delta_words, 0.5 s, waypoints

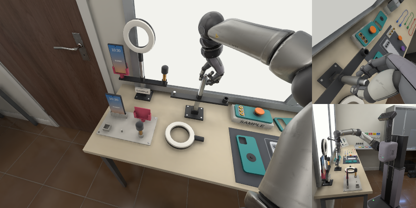R 192 350 443, -32 94 10, 90 34 -26, 16, tips 13 24 104, 20 53 105, 5 54 105, -8 36 47. Base. Head -10 48. Camera 1361, 0 74 67, 100 0 0

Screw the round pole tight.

R left 1 away 1 ccw 34 open 8t500496500i500503500m500504500r500499502 B500500500 E501500
